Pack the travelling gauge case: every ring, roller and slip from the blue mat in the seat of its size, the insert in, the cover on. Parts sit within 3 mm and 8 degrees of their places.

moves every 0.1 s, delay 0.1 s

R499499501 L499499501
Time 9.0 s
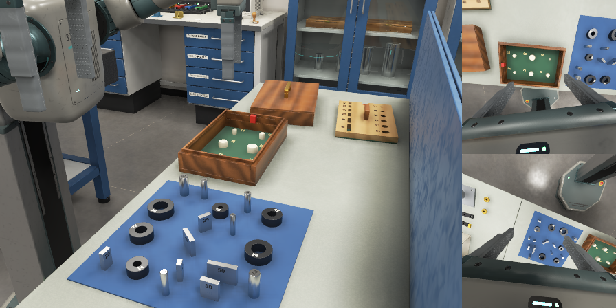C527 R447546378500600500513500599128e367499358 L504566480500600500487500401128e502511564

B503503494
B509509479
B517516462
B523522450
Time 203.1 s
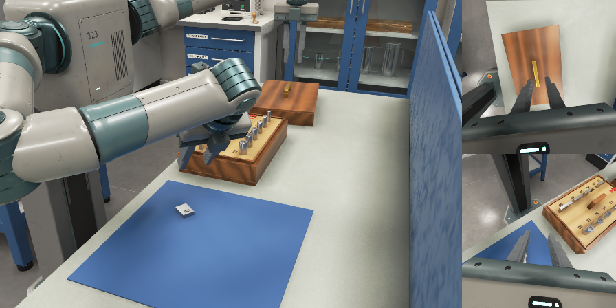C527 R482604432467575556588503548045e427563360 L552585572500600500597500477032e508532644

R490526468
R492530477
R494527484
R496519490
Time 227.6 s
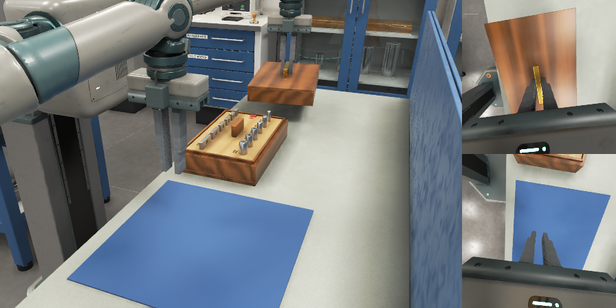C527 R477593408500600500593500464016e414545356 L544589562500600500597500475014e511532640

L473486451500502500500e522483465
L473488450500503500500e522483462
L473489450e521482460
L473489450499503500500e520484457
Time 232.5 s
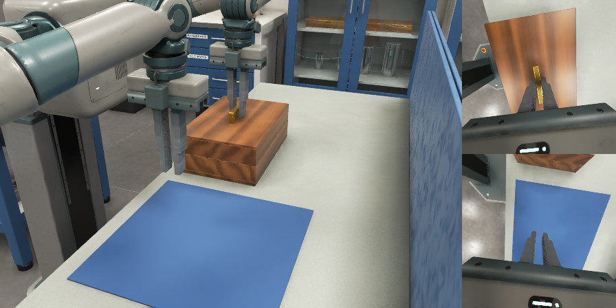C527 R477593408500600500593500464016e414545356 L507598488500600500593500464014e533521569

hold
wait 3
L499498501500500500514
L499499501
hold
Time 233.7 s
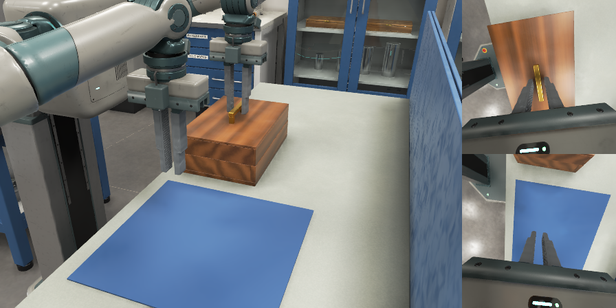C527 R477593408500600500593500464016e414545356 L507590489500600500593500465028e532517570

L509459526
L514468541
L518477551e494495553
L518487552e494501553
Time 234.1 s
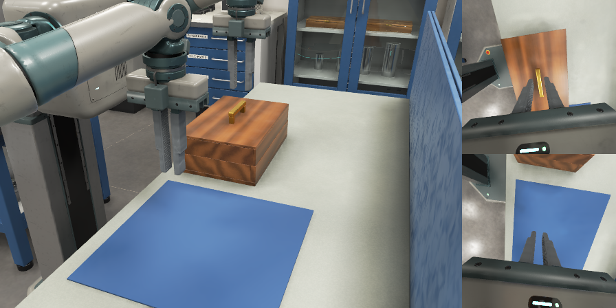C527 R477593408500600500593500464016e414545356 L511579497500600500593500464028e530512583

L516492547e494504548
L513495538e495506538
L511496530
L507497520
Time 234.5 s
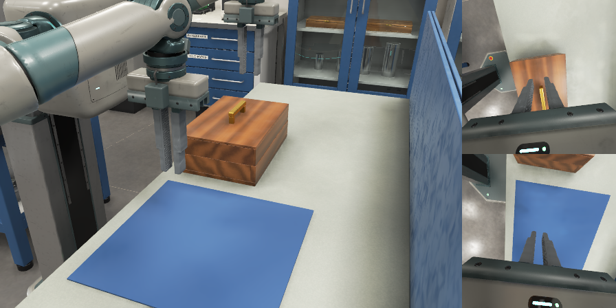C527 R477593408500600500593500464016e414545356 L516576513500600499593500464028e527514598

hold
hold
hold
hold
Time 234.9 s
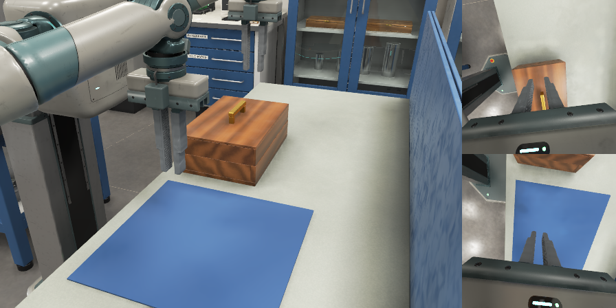C527 R477593408500600500593500464016e414545356 L518576516500600500593500464028e527514601

hold
hold
hold
hold
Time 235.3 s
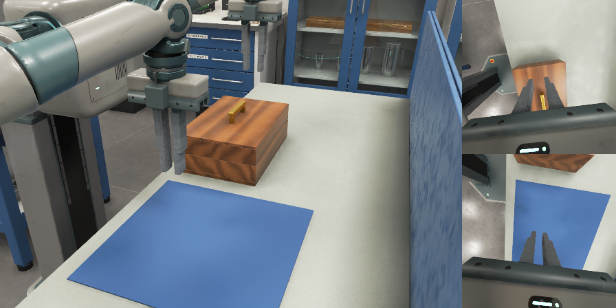C527 R477593408500600500593500464016e414545356 L518576516500600500593500464028e527514601

hold
hold
hold
hold
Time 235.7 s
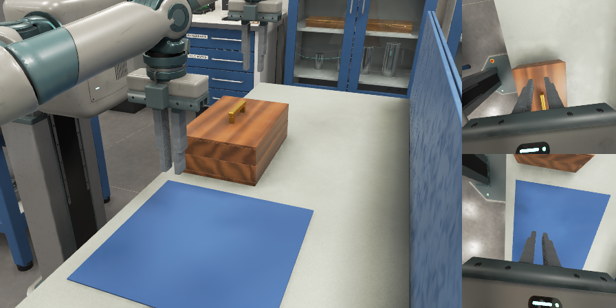C527 R477593408500600500593500464016e414545356 L518576516500600500593500464028e527514601

done
